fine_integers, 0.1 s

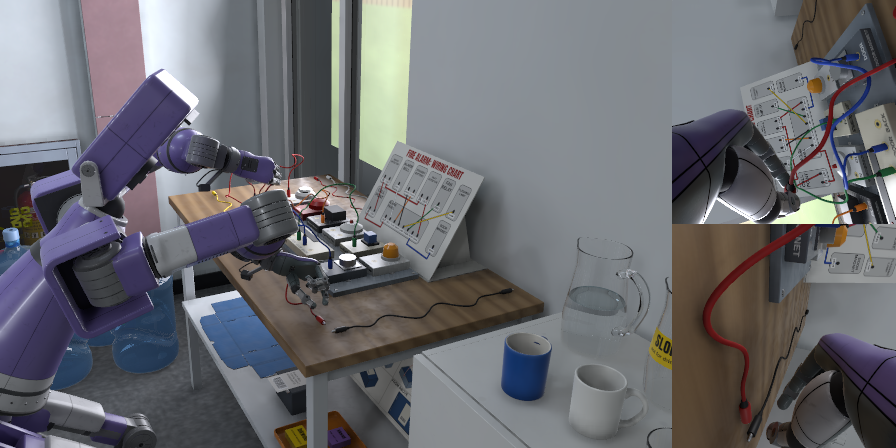R 542 -132 846, 7 -87 -50, 100 8 0, 6, tips 15 31 124, 15 62 125, 7 43 74, -10 40 66. L 563 202 1035, 61 61 -50, -71 71 0, 0, tips 15 -36 124, 16 -59 126, 7 -44 66, -10 -42 59. Base. Camera -12 -1344 1552, 41 84 -36, 90 -44 1
54243,-13181,84596,15047,16303,-8714,640,1486,3143,12405,1532,6223,12521,663,4343,7423,-981,4013,6606,56321,20214,103512,-8127,19721,4690,18,1535,-3637,12443,1594,-5933,12581,668,-4376,6613,-1025,-4164,5912,0,0,0

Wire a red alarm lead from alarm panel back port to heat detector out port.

54203,-13268,84293,15038,16339,-8683,659,1518,3080,12425,1532,6284,12532,658,4348,7437,-982,4067,6580,56315,20214,103511,-8127,19722,4687,0,1586,-4097,12322,1611,-5469,12431,665,-4379,6629,-1027,-4162,5921,2,-5,3
